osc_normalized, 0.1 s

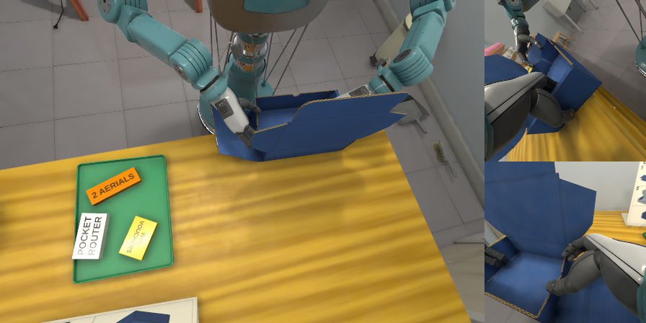R 461 -130 895, 1 71 -70, 100 -6 -5, 63, tips 21 9 125, 23 86 125, 4 88 125. L 473 116 844, 26 -1 -97, 5 100 0, 19, tips 15 -35 123, 20 -69 124, 5 -69 123. Base. Camera 719 -303 1449, -28 19 -94, 23 97 12

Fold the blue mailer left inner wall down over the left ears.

[0.000, 0.000, 0.000, 0.000, 0.000, 0.000, -0.36, 0.000, 0.000, 0.000, 0.000, 0.000, 0.000, 0.000, 0.000, 0.000, 0.001, 0.005, -0.001, 0.000, 0.000, 0.000, 0.94, 0.000, 0.000, 0.000, 0.000, 0.000, 0.000, 0.000, 0.000, 0.000, 0.000, 0.000, 0.000]
